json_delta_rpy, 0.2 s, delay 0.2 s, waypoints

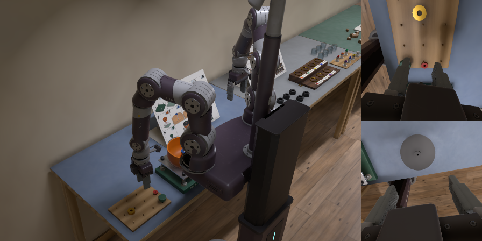R 282 -343 307, -1 0 -100, 0 -100 0, 94. L 286 265 132, 0 -3 -100, 98 -20 1, 42. Base. Camera -595 952 1219, 57 -59 -57, -72 -70 0

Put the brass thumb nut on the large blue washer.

{"right": {"position": {"x": 0.0, "y": -0.7, "z": -0.2}, "rotation": {"roll": -0.3, "pitch": -0.4, "yaw": 0.0}}, "left": {"position": {"x": -4.9, "y": 75.0, "z": -36.9}, "rotation": {"roll": 0.9, "pitch": 0.0, "yaw": 0.5}}, "base": {"forward": 0.3, "left": 0.0, "turn_left": 0.0}}
